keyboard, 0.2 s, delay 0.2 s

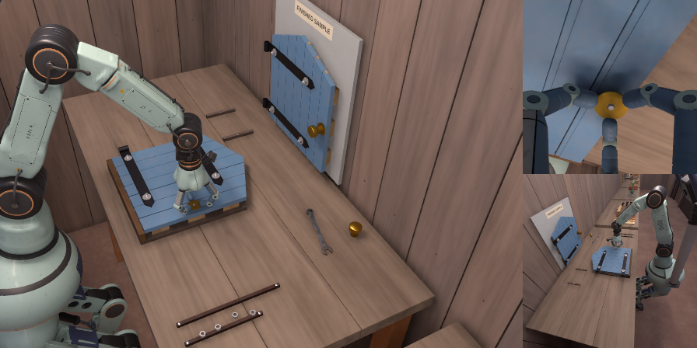R -169 1014 1050, 0 100 0, 44 0 -90, 30, tips 0 -23 132, 21 12 132, -20 11 132. Base. Camera 1070, 1 65 76, 100 -2 0

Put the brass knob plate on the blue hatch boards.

> x15
